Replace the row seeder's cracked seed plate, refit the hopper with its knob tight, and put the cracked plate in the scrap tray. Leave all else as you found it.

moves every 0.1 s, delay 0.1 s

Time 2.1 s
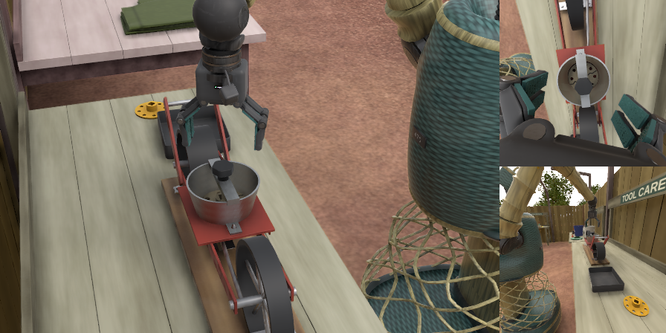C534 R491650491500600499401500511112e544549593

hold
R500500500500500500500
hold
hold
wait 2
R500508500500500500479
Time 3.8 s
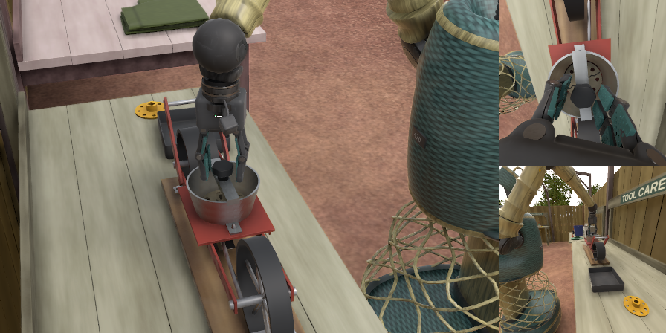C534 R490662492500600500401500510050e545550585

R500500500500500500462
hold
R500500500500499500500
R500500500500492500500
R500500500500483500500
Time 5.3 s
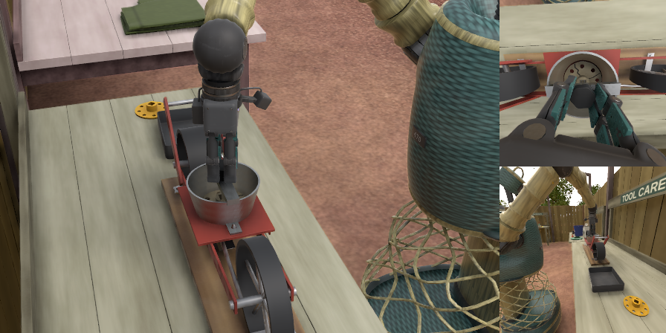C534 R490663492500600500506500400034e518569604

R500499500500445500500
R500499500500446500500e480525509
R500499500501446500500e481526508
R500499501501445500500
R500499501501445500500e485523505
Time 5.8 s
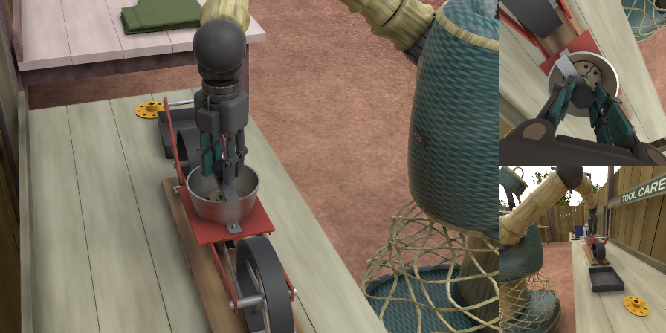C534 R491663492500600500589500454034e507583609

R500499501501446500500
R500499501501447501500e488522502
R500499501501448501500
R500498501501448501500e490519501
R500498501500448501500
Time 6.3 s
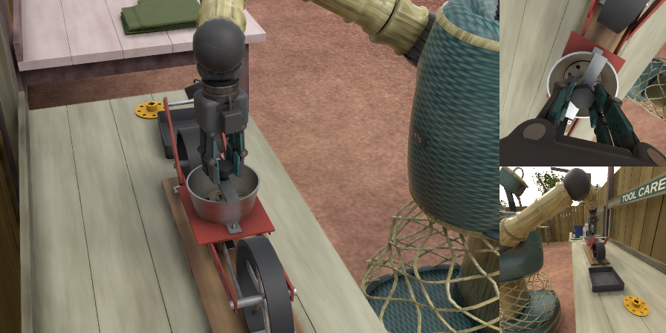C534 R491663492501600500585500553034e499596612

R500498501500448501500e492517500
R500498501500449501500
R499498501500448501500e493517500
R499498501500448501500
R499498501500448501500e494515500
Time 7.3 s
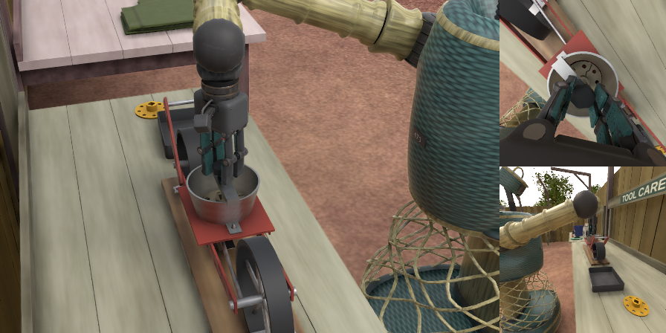C534 R491662492501600500417500556034e491615611

hold
hold
R499499501499508501512
R499500501499518501500
R500500500499532501500e503491502
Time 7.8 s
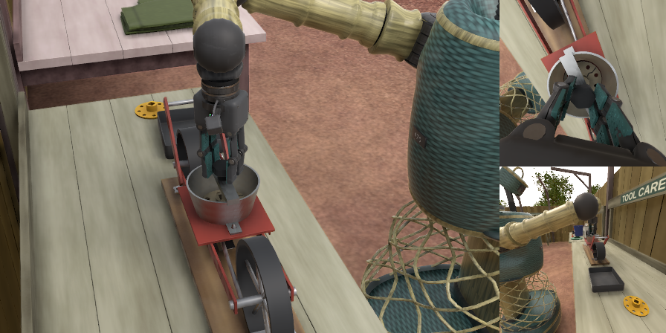C534 R491662492500600500410500544035e491616611

R501501499500544500500e503491501
R501500499500550500500
R501500500500550500500e506483501
R501499500499550500500e505487501
R500500500500551500500
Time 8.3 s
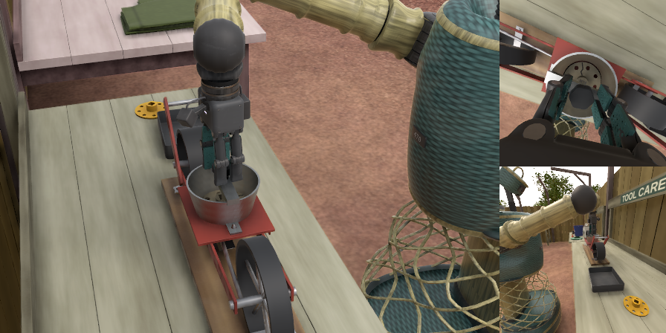C534 R491663492500600500469500595046e493609612

R500500500500551500500e508481500
R501499499500552500500e507484500
R501500499500553500500
R500500500500553500500e509481499
R501499500500553500500
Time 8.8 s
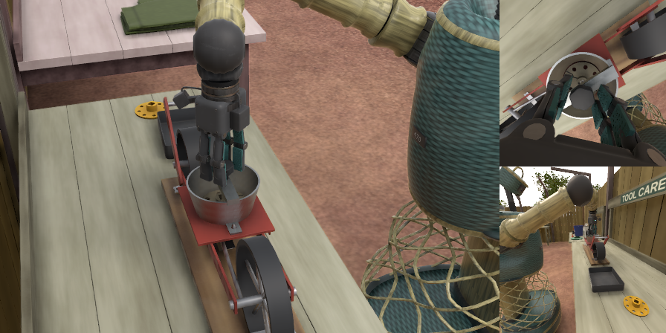C534 R490663492500600500563500578046e497599612

R500500500500552500500e511480498
R500499500500553500500e511481498
R500499500499553500500e512480497
R500499500500553501500e514478496
R501499500500553500500
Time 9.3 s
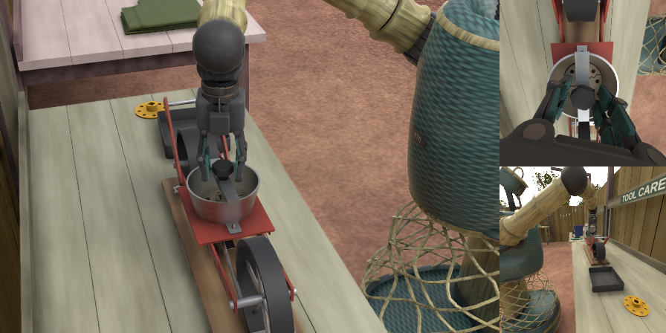C534 R490663492500600500599500487046e504588611

R501500499500553500500e516477494
R500500500500553500500
R500500500500553500500e518477492
R501499500500553500500
R500499500500552500500e521477489
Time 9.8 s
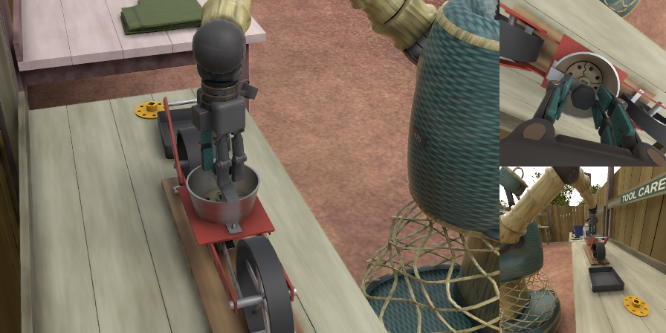C534 R490663492500600500541500409046e513575606

R500499499499553500500
R500500499499553500500e523477486
R501499500500553500500e524478485
R501500500500553500500
R500500500500553500500e529478480
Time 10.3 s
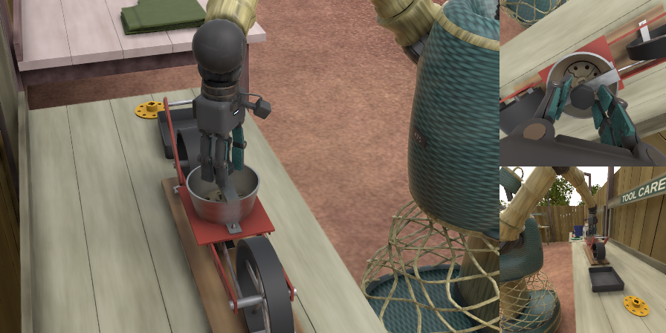C534 R490663492500600500445500417046e526562599

R500499500500553500500e528481480
R500500500500551500460
R501500500500520500460e512493491
R501499500500477501460e485509512
R500499501500453500490
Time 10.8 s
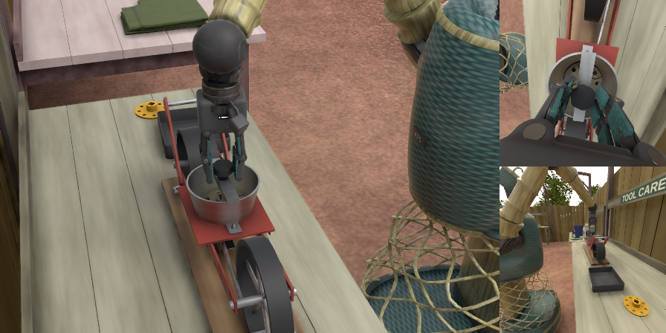C534 R490663492500600500401500484035e539553589

R500499501500446500490e468521522
R500499501500445500490
R500499501500446500500e470524520
R500499501500446500500
R500499500500447500500e473526515
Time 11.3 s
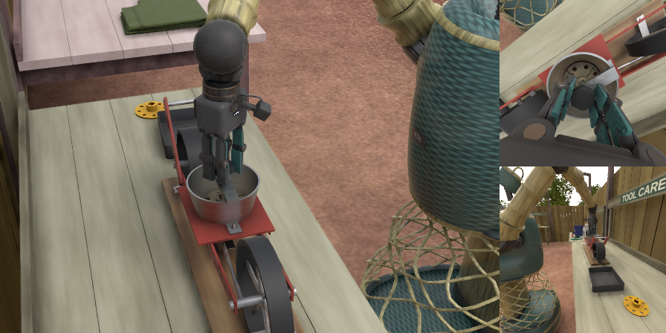C534 R491663492499600500457500410034e524564600

R500499500500446500500
R499499500501446500500e477526512
R499499500501447500500
R499499500501447500500e481525508
R499499500501447500500
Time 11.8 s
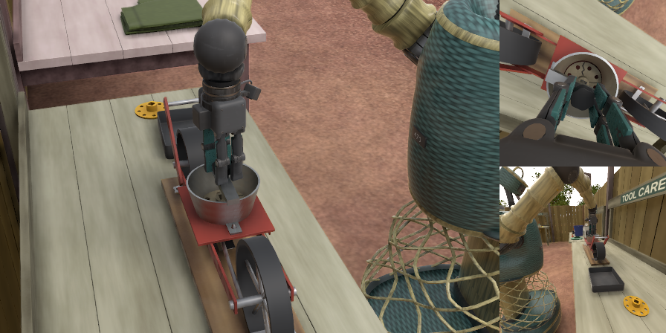C534 R491663492500600499554500416034e511577608

R499499500501447500500e484524505
R499499500501447501500
R499499500501447501500e486522503
R500499500501446501500
R500499500500447501500e488521502
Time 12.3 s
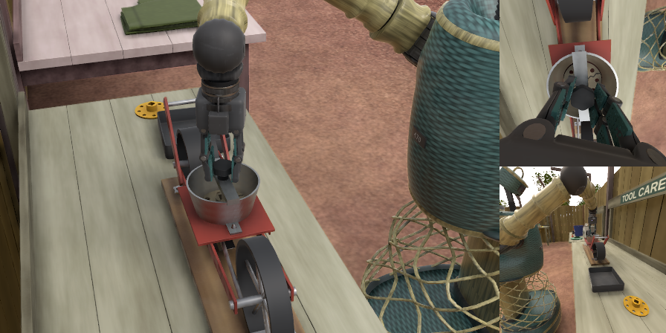C534 R491663492501600500600499502034e502591611

R500498500500447501500
R500498500500447501500e490520501
R500498500500447501500
R500498500500447501500e492519501
R500498500500448501500
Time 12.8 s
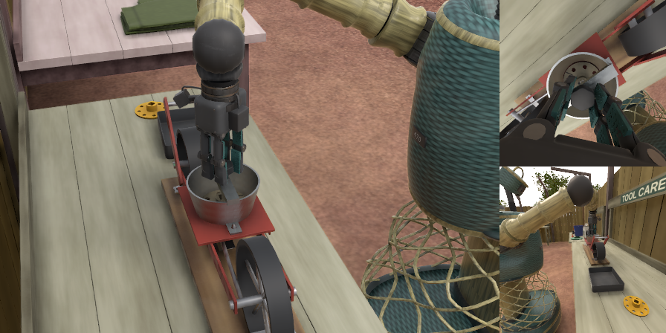C534 R490663492500600500551499586034e496601612

R500498500500449500500e493517501
R500498501500450500500
R500498501500450500500e494516501
R500498501500449500500
R500498501500449500500e495515500
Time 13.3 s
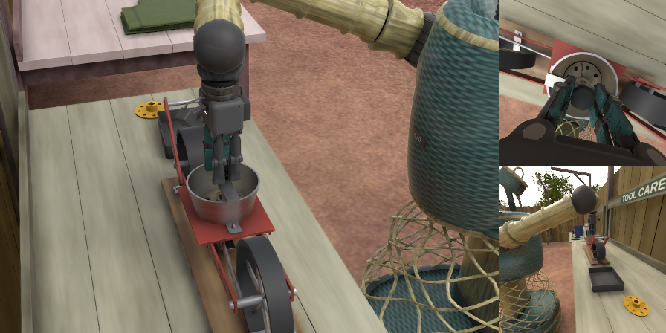C534 R490663492500600500457500590034e492611612

R500497501500456500500
R500493501500469500500e498506500
R500491501500482500500e499502500
R500491501500492500500
hold
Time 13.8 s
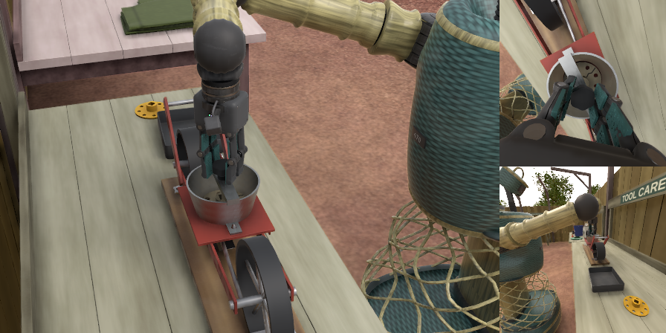C534 R491663491500600500409500541034e490617611

hold
R500495502500509500512
R500498501500519500500
R500501500500532500500e502494501
R500503499500544500500
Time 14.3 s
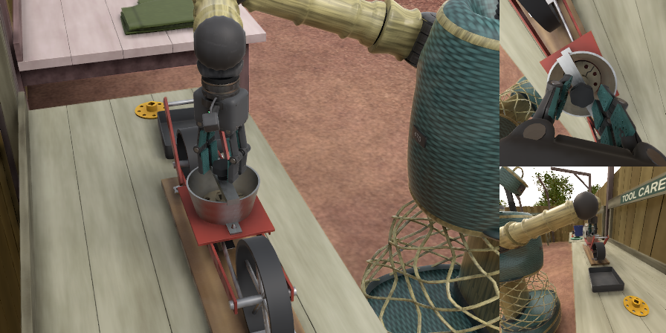C534 R490662492500600500414500551046e491615612

R500501500500550500500e505486501
R501498501500551500500
R501500500499551500500e506485501
R500500499500551500500
R500500500500551500500e506485500
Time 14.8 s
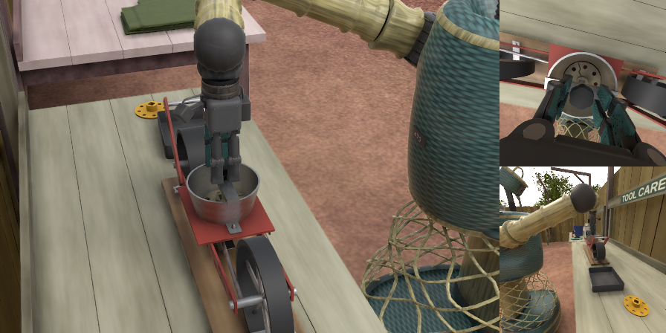C534 R490662492500600500488500599046e494608612

R501499500499552500500
R501500500499553500500e508483500
R500499500500553500500
R500499499500552500500e509481498
R501499499500553500500
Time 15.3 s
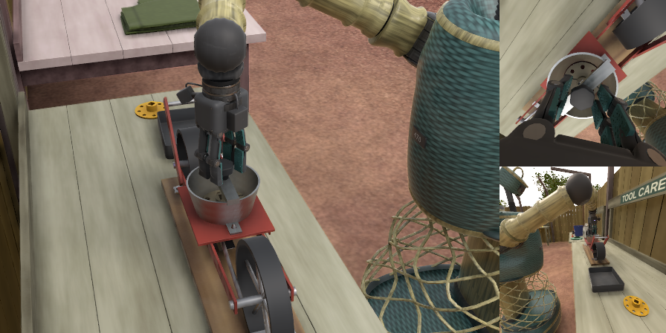C534 R490663492500600500577500564046e498598612

R501500500500553500500e511480498
R500500500499553500500
R500500500499552500500e513479497
R500499500500553500500e514479495
R500499500500553500500
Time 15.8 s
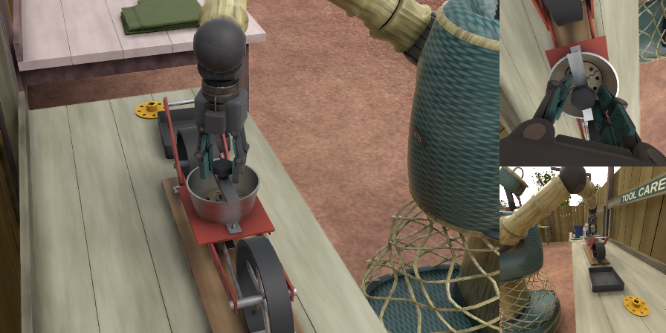C534 R490663492500600500595500468046e505586610

R500499500500553500500e517477493
R501499500500553500500
R500500500499553500500e518477491
R501499499499553500500
R500499500500553500500e522477488
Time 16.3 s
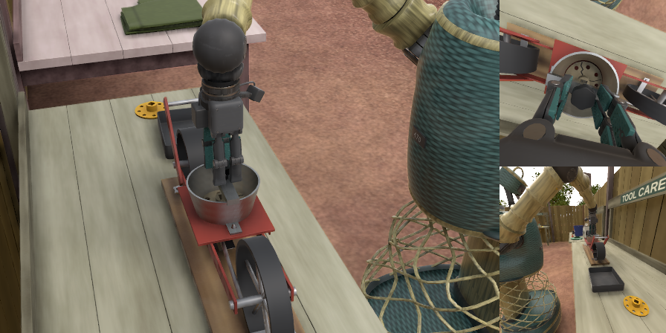C534 R490663492500600500522500402046e514573606

R500500500500553500500
R500500500500552500500e524478485
R501499500500553500500
R501500500500553500500e528478482
R501500499500553500500
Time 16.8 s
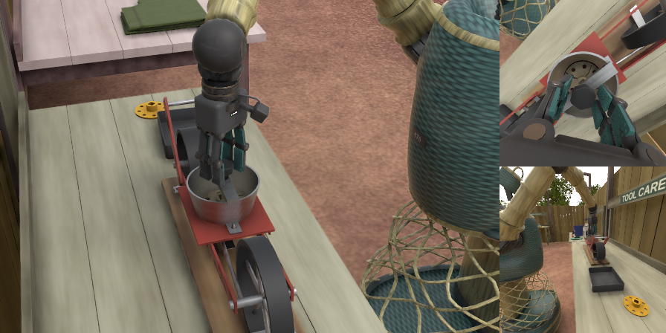C534 R490662492500600500429500430046e528560598

R500500500500552500460e529482479
R500499500500521500460
R500499500500477500460e486508511
R500500501500452500490e472518521
R500500501500447500490
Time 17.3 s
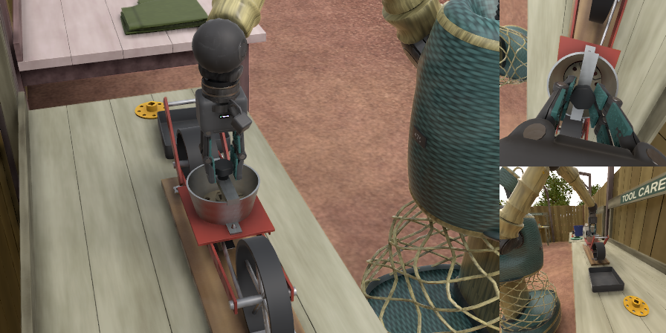C534 R490662492500600500405500469034e535555592

R500500500500446500490e469523521
R500500500500446500500
R500500500500446500500e472526517
R500500500500446500500
R500499500500446500500e476526513
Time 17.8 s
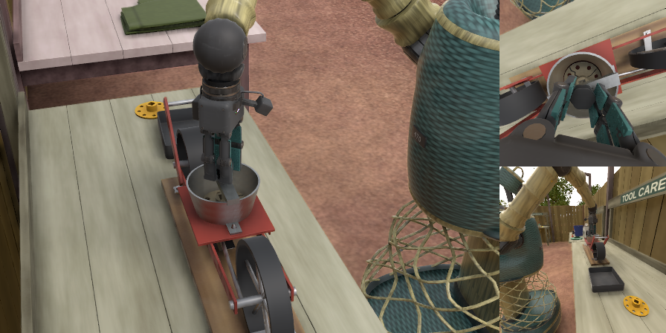C534 R491662492500600500476500403034e520567603

R500499500500447500500
R500499500500447500500e479526510
R500499500500447500500
R500499500501446500500e482525507
R500499500500447500500
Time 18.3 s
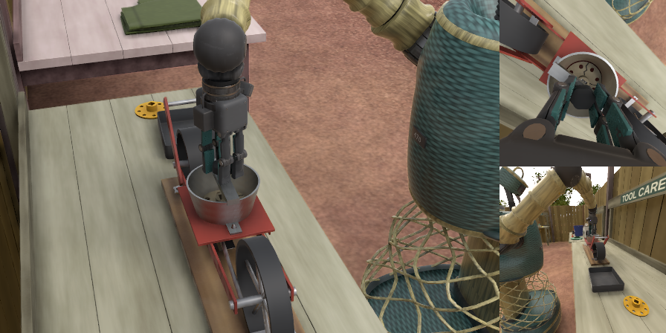C534 R491662492500600500570500429034e508581609

R500499500501447500500e486523504
R500499500501447501500
R500499500500447501500e488521503
R500499500500447501500
R500499500500448501500e489520502
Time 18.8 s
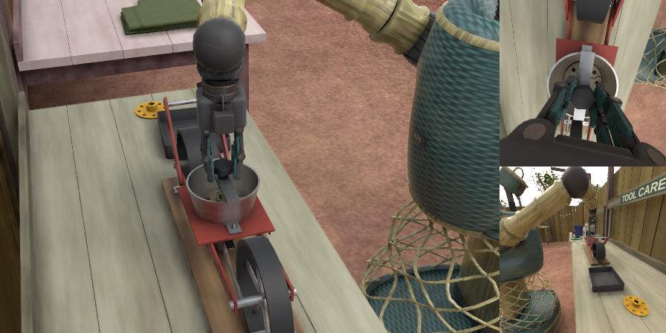C534 R491662492500600500597500523034e500594611

R500499500500448501500
R500499500500447501500e491519501
R500499500500447501500
R500500501500447500500e492519500
R500500500501449500500
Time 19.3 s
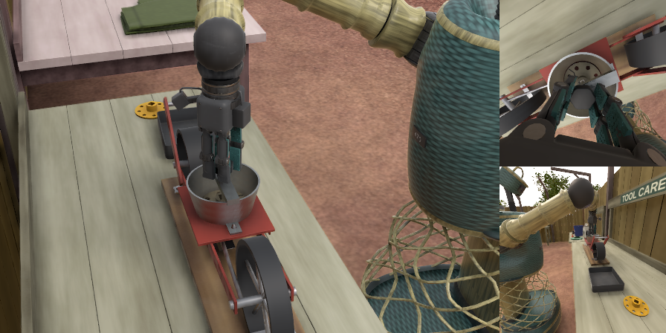C534 R490662492500600500532500595034e495604612

R500501500501450500500e494517499
R500500500500449500500e493519500
R500500500500450500500
R500500501500449500500e495514499
R500498501500456501500
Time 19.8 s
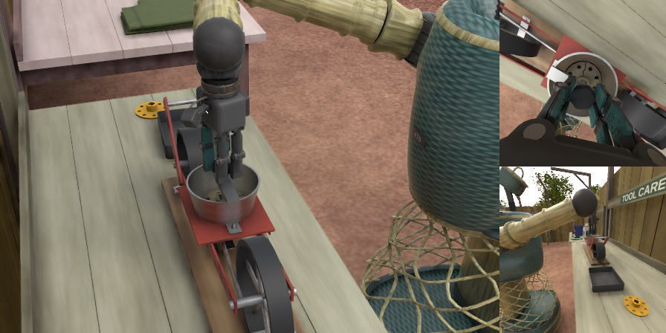C534 R491662492500600500440501580034e492613612

R500495501500469500500e498507498
R500494501501482500500e499503498
R500496500501492500500
R500498500
hold
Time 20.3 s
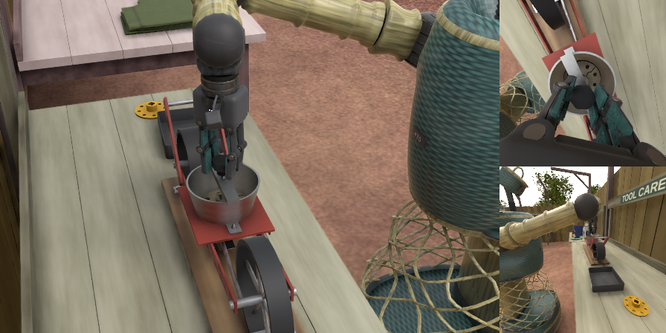C534 R490660492500600500408500540034e490617611

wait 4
R501499500
hold
hold
hold
R500495499
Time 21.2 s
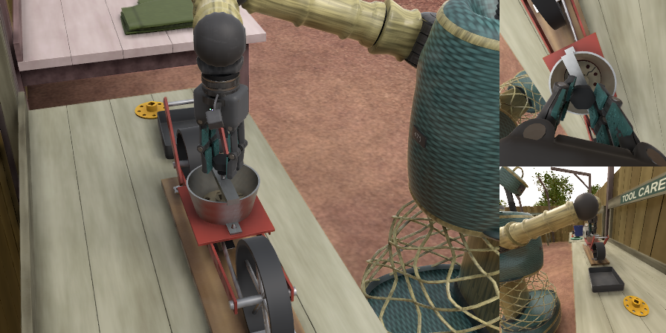C534 R491660492500600500408500540034e491617611

R500491499500503500500
R501493500500520500500e503492501
R501498500500539500500e504489502
R500500500500547500500e505486502
R500499500500548500500e505485502
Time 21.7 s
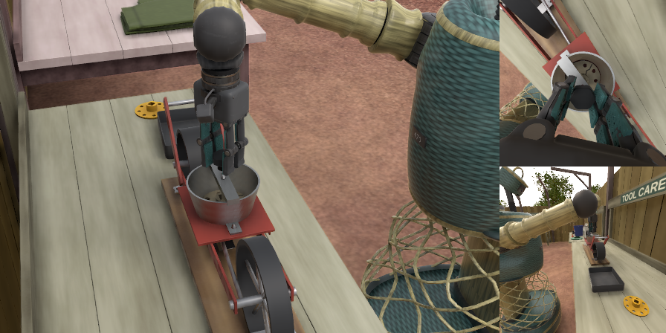C534 R491658492500600500425500566034e492613611

R501499500500548500500e505486502
R500500500500549501500
R500500500500548500500e507484501
R501499499499548500500e506486501
R500500500499548500500
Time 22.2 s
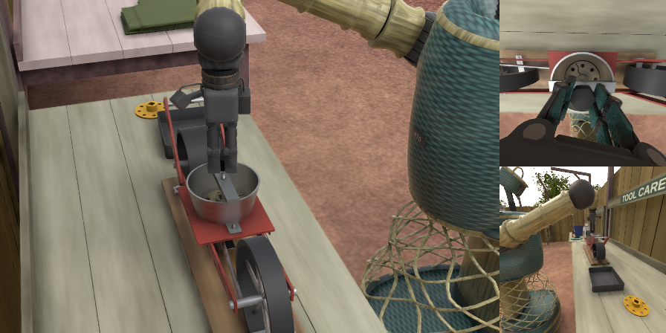C534 R491658492500600500507500600034e495604612

R500499500500548500500e508483500
R501499500500549500500
R500500500500548500500e509483499
R500499500500548500500
R500500500500548500500e510482498
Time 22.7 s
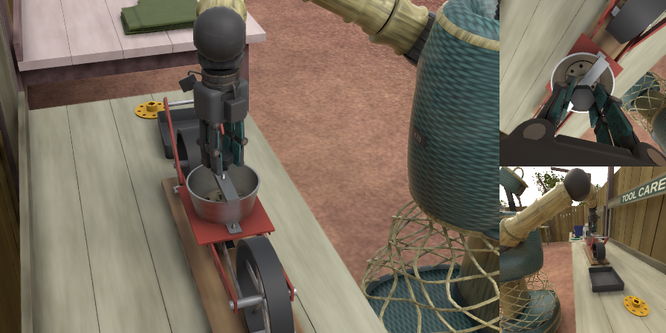C534 R491658492500600500584500554034e500595612

R501499499500549500500
R501499500500545500500e511482497
R503494499500529500500
R506490498500513500500
R512490495500509500500
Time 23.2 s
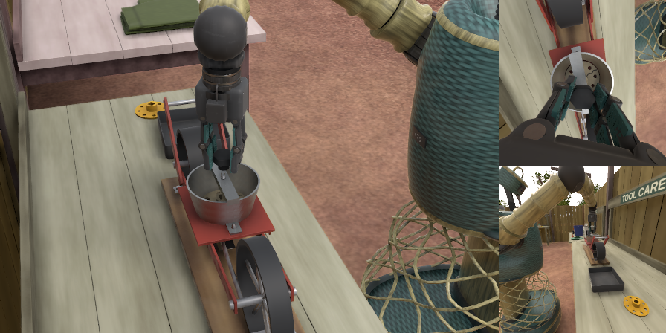C534 R491657492500600500597500477034e506585610

R519493493500511500500
R524495491500514500500e509488492
R528496490500517500500e510487491
R529497489500518500500e513485489
R529500489500518500500e513485489
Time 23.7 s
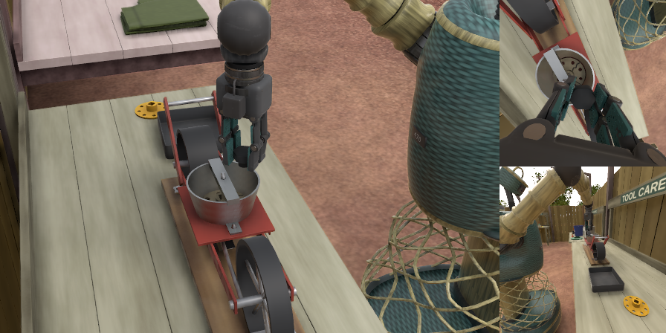C534 R502653488500600500589500454034e511578606

R526505491499518500500
R522511492499518499500
R519515493500517499500
R517519493500518500500e508494487
R516522494500518500500e507495487
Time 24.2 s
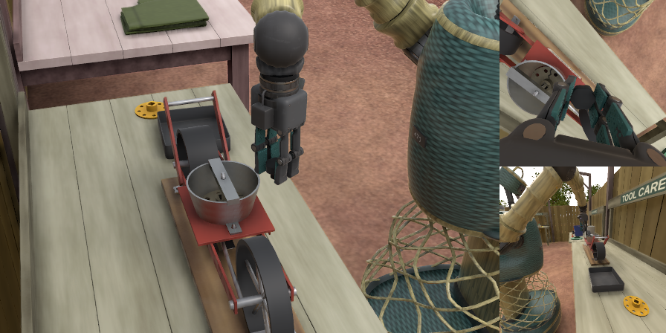C534 R515657483500600500568500426034e517571600

R514523495500518500500e507495487
R514524495500518500500e507495486
R513527495500518500500e508496485
R512527496499517500500e508497485
R512528497500517500500e508497484
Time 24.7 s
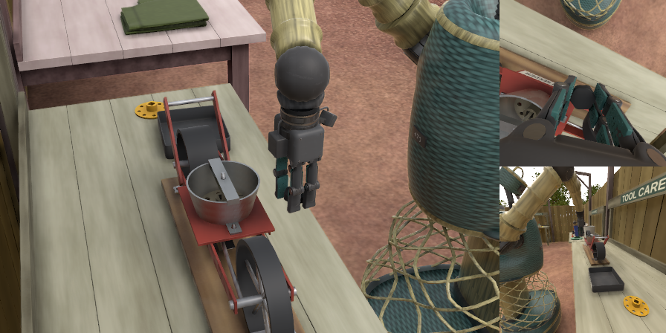C534 R523671480500600500538500408034e522568591

R511527496500518500500e508497481
R511528495500518500500e509498480
R511529496500518500500e510498480
R511529496499518500500e510499479
R510529496499518500500e510499478
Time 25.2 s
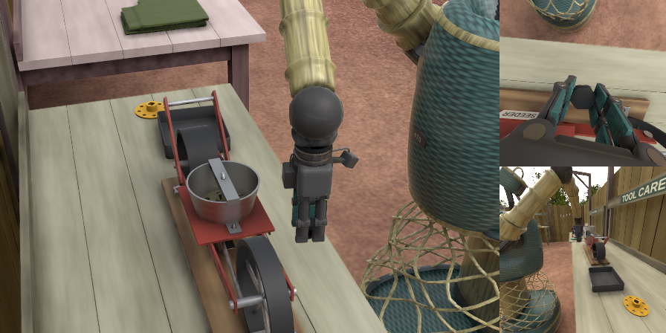C534 R530687477500600500505500400034e527567581

R510529497500517500500e510501477
R508531498500513500500e507505478
R505532498500508500500e503508479
R503527499e500508484
R501521500e499508489
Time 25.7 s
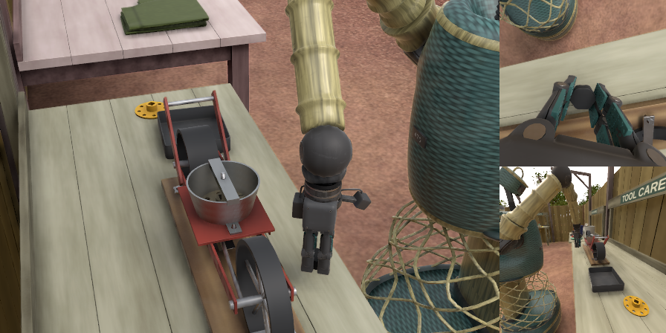C534 R534704476500600500478500403034e531569568

R501515500e499506492
R500511500e499504494
Re499502497
R500502500
hold
